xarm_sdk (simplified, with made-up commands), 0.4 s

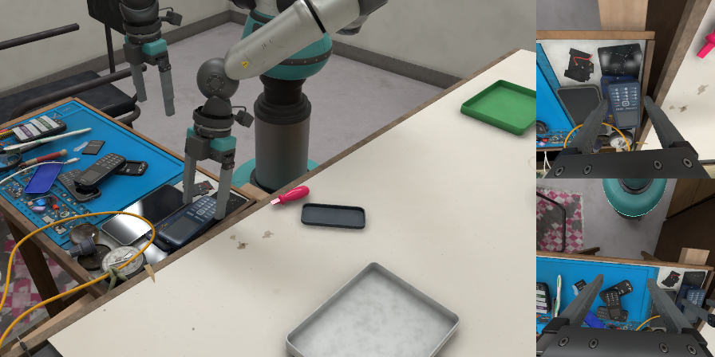R 398 -16 127, 0 0 -100, 0 100 0, 80. L 490 215 39, 29 4 -96, -9 100 2, 66. Camera 912 733 606, -60 -52 -61, -65 76 0
right.set_servo_cartesian([398.1, -15.9, 126.6, 179.9, 0.1, 179.8])
right.set_gripper_position(850)
left.set_servo_cartesian([489.9, 214.9, 39.3, 179.0, 17.2, -174.9])
left.set_gripper_position(701)

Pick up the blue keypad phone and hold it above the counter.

right.set_servo_cartesian([398.2, -15.9, 126.4, 179.9, 0.1, 179.8])
left.set_servo_cartesian([490.0, 214.2, 28.1, 179.0, 20.9, -175.0])
